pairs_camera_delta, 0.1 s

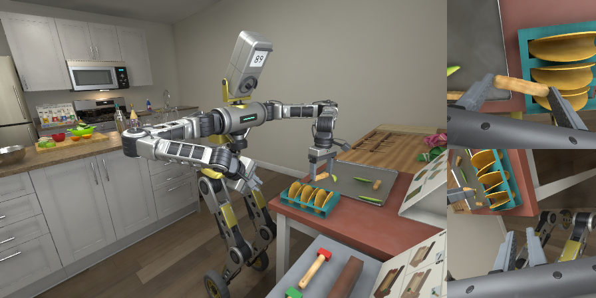R 120 130 749, 62 47 63, -47 86 -18, 17. L 405 103 866, 7 95 30, -89 19 -42, 84. Base. Camera 468, -6 -95 -29

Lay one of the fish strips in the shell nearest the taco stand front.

R: position x=+0 y=+0 z=+0 | L: position x=-49 y=+6 z=-7 rotation rx=-0.6 ry=-8.8 rz=-2.7 grip=-1 | base forward=+0 left=+0 turn_left=+0.0
